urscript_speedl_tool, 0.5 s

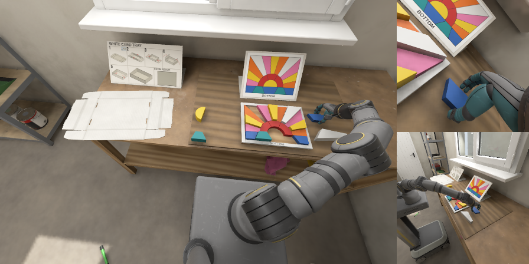R 596 662 479, 0 100 0, 10 0 99, 51, tips 12 8 105, 18 71 106, 4 71 105. Base. Camera 691, 0 86 51, 100 0 0

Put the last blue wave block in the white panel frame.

speedl(in_tool([0.000, 0.000, 0.000, 0.00, 0.00, 0.00]), a=5)
rq_move(129)
set_thumb([0.000, 0.012, 0.000])
set_index([0.000, -0.013, 0.000])
set_middle([0.000, -0.013, 0.000])
set_base([0.000, 0.000, 0.000])
